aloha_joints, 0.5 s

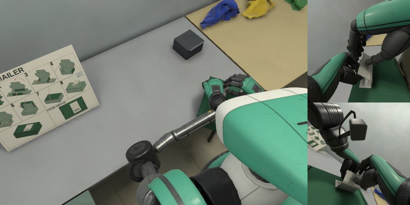R joints -52 42 28 133 -21 17 66, 380 -268 942, 69 36 -63, 56 28 78, 16, tips 14 31 124, 21 62 125, 4 62 125, -13 62 122, -27 64 109. L joints 53 0 -82 97 -6 -69 70, 419 -239 890, 31 -26 -91, -82 40 -40, 7, tips 15 -36 124, 21 -58 126, 4 -58 125, -12 -58 122, -28 -61 109. Torso joints 268. Base. Camera 14 300 1777, 45 -26 -85, -47 -88 2
[0.917, 0.004, -1.440, 1.685, -0.099, -1.200, 1.222, 0.07, 0.015, -0.036, 0.124, 0.021, -0.058, 0.126, 0.004, -0.058, 0.125, -0.012, -0.058, 0.122, -0.028, -0.061, 0.109, -0.910, 0.725, 0.485, 2.326, -0.372, 0.295, 1.151, 0.16, 0.014, 0.031, 0.124, 0.021, 0.062, 0.125, 0.004, 0.062, 0.125, -0.013, 0.062, 0.122, -0.027, 0.064, 0.109, 0.268, 0.000, 0.000, 0.000]

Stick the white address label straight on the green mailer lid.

[0.906, 0.005, -1.446, 1.667, -0.112, -1.180, 1.230, 0.07, 0.015, -0.035, 0.124, 0.021, -0.058, 0.126, 0.004, -0.058, 0.125, -0.013, -0.058, 0.122, -0.028, -0.061, 0.109, -0.908, 0.727, 0.483, 2.324, -0.371, 0.295, 1.152, 0.16, 0.016, 0.031, 0.124, 0.021, 0.062, 0.125, 0.004, 0.063, 0.125, -0.013, 0.062, 0.122, -0.027, 0.064, 0.109, 0.268, 0.000, 0.000, 0.000]
